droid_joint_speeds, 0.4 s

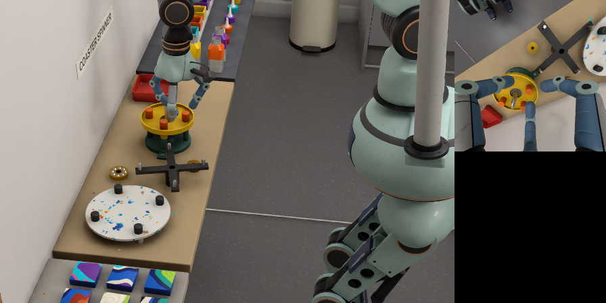R joints -21 29 103 -4 42 -17, 457 179 938, 1 0 -100, 77 64 1, 45, tips 0 -37 139, 23 13 133, -24 14 133. Torso joints 291. Base. Camera -41 1542 1840, 22 -79 -57, -96 -28 2

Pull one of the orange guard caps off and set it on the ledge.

[0.14, -0.08, 0.08, 0.03, -0.01, 0.43, 0.77, 0.000, 0.013, -0.004, -0.004, -0.001, 0.001, 0.002, -0.002, -0.001, 0.000, 0.000, 0.000, 0.000]
